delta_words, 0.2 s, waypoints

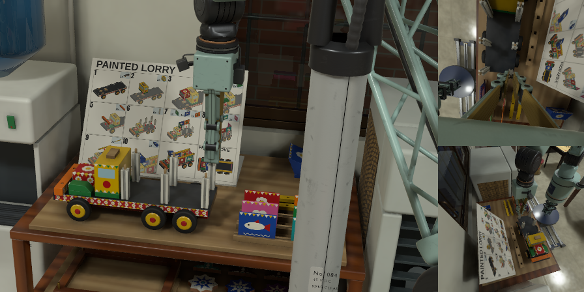R 11 591 1334, 0 100 1, 16 -1 99, 13. Camera 756, 2 40 92, 100 -4 0

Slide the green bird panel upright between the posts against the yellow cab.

R right 1 up 8 near 1
